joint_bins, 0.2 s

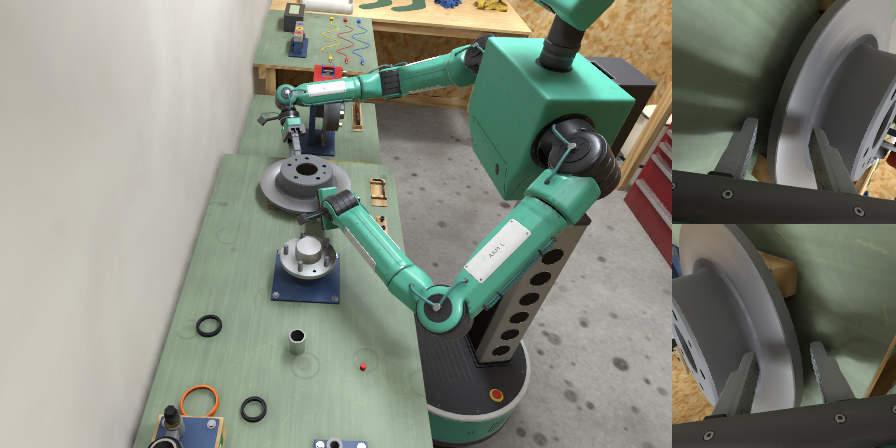R joints 36 49 -37 71 -73 88 -5, 588 -353 39, -13 75 -65, 12 -64 -76, 48. L joints 46 23 -71 97 -117 46 72, 540 -97 39, 14 -74 -66, 12 -65 75, 48. Torso joints 719. Base. Camera 716 949 942, -16 -73 -67, -99 14 8

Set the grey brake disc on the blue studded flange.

146 114 120 103 124 150 108 95 113 127 133 143 83 129 171 95 128 128 128 128
